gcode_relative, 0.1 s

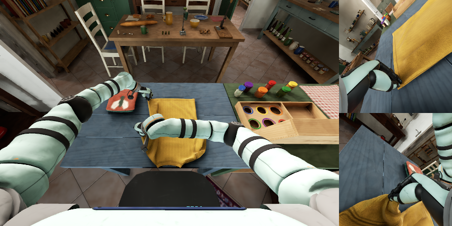R 356 140 864, 0 0 -100, 58 81 0, 0, tips 11 38 104, 18 36 103, 2 42 106. L 629 151 818, -1 1 -100, -39 92 1, 0, tips 9 -41 103, 17 -42 104, 4 -50 106. Base. Head 0 50. Camera 127 10 1393, 56 -1 -83, 0 -100 1

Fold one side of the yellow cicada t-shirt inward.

T1 G91 G1 X-1.7 Y4.4 Z-1.4 A0.1 B0.1 C0.1 S0.0
T2 G91 G1 X-1.2 Y0.0 Z1.9 A0.0 B0.2 C-0.2 S32.2
T2 M100 (index) 1.2 -0.3 -0.1
T2 M100 (middle) -0.2 1.3 -1.6
